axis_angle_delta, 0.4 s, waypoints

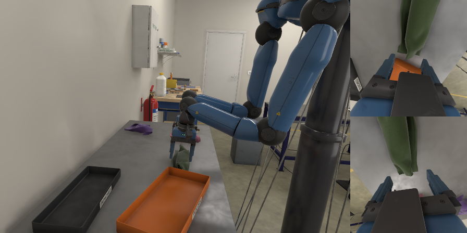R 441 -197 73, 7 0 -100, 100 -3 7, 94. L 445 18 73, 8 0 -100, -100 2 -8, 72. Base. Camera 442 892 469, 4 -97 -24, -100 -6 5

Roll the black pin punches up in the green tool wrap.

right position: -1.9 0.2 0.0; rotation: -0.01 -1.00 0.00 13.1
left position: -1.8 -0.1 0.0; rotation: -0.01 -1.00 0.00 13.1; gripper: 9.4
base: 0.0 0.0 0.0
